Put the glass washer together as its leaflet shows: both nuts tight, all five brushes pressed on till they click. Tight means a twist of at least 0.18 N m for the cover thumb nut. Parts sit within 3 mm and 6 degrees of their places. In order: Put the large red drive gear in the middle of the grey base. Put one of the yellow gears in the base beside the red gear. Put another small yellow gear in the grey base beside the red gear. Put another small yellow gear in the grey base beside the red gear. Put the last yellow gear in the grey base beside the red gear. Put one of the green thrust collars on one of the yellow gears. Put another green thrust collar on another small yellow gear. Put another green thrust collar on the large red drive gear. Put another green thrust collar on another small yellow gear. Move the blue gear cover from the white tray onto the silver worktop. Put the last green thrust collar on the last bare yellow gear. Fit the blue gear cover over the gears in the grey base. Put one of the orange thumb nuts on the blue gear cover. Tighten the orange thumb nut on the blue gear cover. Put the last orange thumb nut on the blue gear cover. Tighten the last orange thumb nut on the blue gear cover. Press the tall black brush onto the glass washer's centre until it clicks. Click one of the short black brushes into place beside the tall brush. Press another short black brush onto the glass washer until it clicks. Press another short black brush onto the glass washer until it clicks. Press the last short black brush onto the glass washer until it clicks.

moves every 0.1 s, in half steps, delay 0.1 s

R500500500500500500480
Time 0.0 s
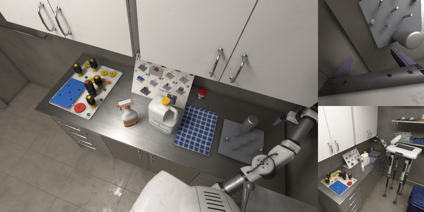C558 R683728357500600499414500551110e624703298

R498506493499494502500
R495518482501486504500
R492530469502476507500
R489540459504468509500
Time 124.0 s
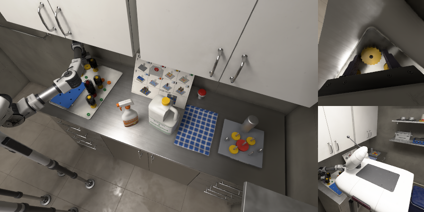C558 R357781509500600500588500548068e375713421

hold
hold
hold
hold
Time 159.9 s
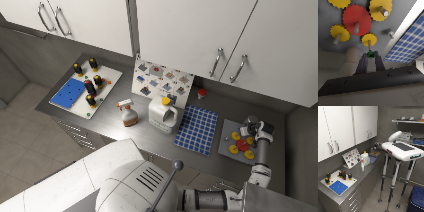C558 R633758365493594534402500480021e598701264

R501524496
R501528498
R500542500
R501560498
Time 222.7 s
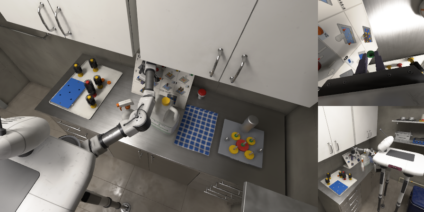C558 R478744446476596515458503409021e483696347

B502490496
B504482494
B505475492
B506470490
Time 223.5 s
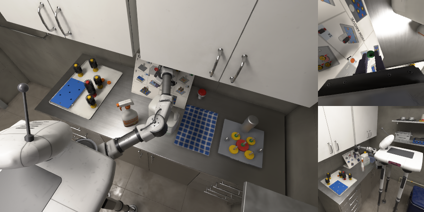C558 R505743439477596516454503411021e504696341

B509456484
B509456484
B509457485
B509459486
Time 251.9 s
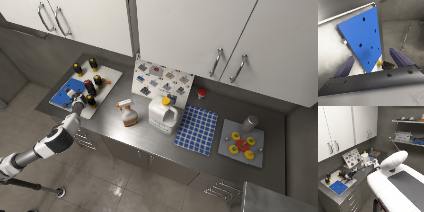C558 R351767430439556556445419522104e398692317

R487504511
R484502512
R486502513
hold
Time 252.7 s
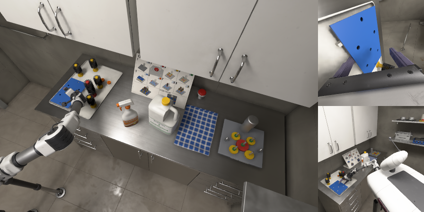C558 R348768432439557555445419522104e397693321

R498466501503500505500
R493474502
R488482505501500502500
hold
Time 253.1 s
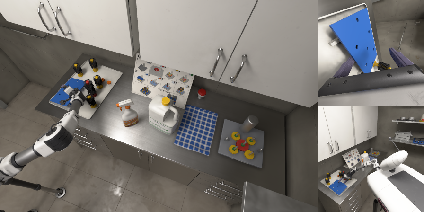C558 R347762433437554556448417521104e397691319

hold
hold
R500500500499500502460
R500498500500500500460
R500498500500500500460
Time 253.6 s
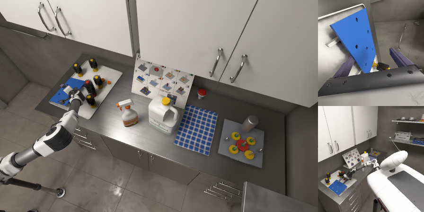C558 R346761433437553556449417521104e397691319

hold
hold
R498500499500500500460
R498500499500500500460
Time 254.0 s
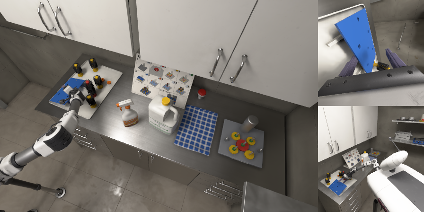C558 R346761433437553556449417521076e397691319

R498500499500500500460
R500500500500500500460
R500500500500500500460
R500500500500500500473
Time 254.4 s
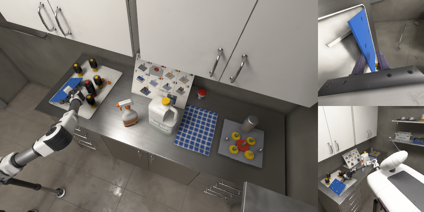C558 R346761433437553556449417521027e397691319

hold
hold
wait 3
R502478492501500502500
R503452480501500504500
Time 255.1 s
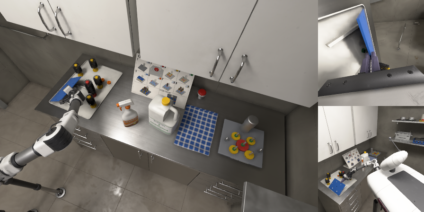C558 R346761433437553556449417521005e397691319

R509426455503502511500
R511418430505502518500
R520418414507504521500
R524424407507504519500
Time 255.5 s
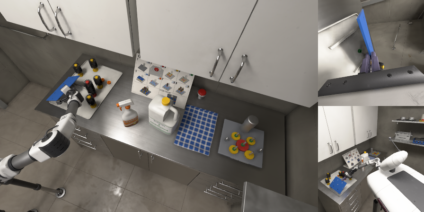C558 R347751427435550557453414521005e399686308

R528436400509506513500
R533448395509508507500
R540460393508510500500
R545470392509512498500
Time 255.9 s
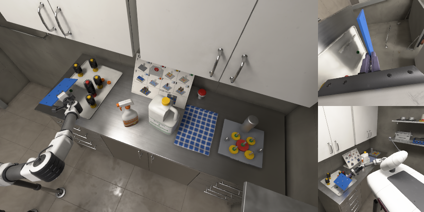C558 R353736405433540563463409518005e401682284

R547478391508514494500
R552484390508514492500
R554490390507516490500e451510364
R555496391507518491500e450538359
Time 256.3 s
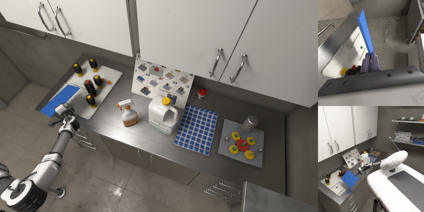C558 R363731384441539571461410517005e394678257

R557500391507520491500e440548365
R561506393506522493500e429542376
R565514396504526495500e418530392
R568522399501530496500e415522410
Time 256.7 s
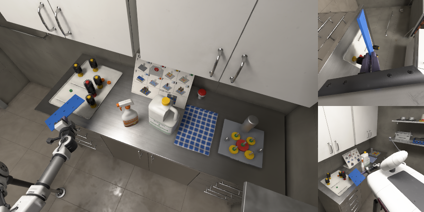C558 R374731362454540580458411520005e381684230

R573532404498532499500
R576540407496536501500
R582544413495538503500
R589544419495538503500
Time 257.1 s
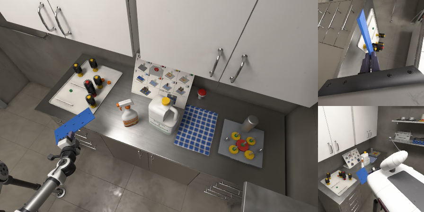C558 R389737342473541587462412530005e365687214

R598538426497536503500e464516473
R603530429497532503500
R608522435499530504500
R610516440499528502500
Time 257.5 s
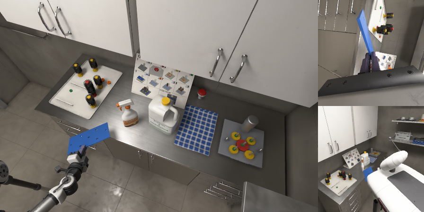C558 R408745327495544590473413541005e357688209

R613512446500526500500
R617508454500524500500
R620508463504524501500e537514515
R623510470506526500500e541520516
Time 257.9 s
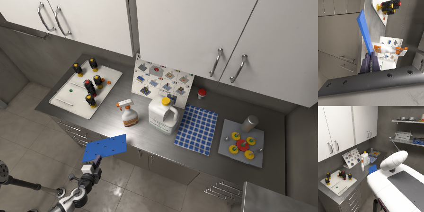C558 R431748316511545589482413546005e359690209

R623516484510532501500e548526520
R623520499514536502500e552532523
R614524517516536500500e555540526
R601526526518534501500e553550525
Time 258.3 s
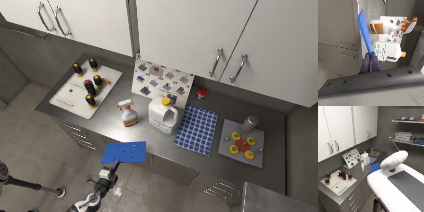C558 R456751313529540587492410543005e369695214

R573522529516528502500e541552518
R547516524512520501500e526550509
R523506515506512500500
hold
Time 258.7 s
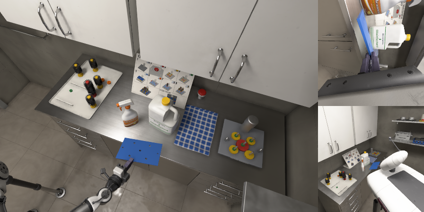C558 R472756318545532583501406535005e378704218

hold
hold
R499500502502500499500
hold
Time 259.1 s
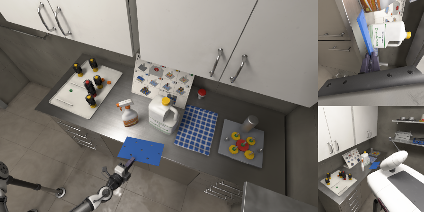C558 R473756318547531582502406534005e378705218

R500498500
hold
Re504482507
R500500500e508470515
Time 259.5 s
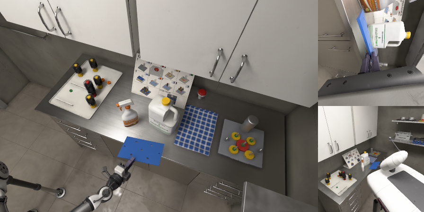C558 R473756319548531583502406534005e378706218

R499500502e508464517
Re507464519
R498500501500498500500e509462521
Re509460525
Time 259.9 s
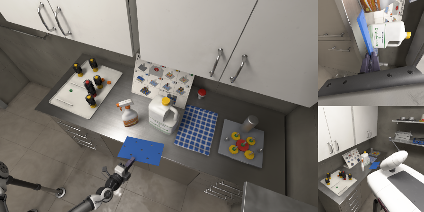C558 R473756319548530583502406534005e380699221

Re511460528
Re510456532
hold
hold
